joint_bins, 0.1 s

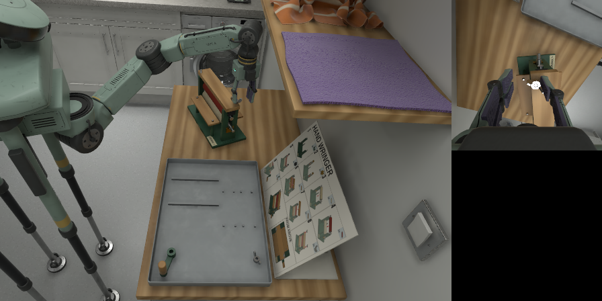R joints -38 110 74 70 -104 -111 54, 800 13 229, 0 1 -100, -100 0 0, 50. Torso joints 591. Base. Camera 371 -829 890, 29 64 -71, 93 -35 7

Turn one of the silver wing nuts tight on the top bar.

130 127 130 119 131 128 136 107 128 128 128 128
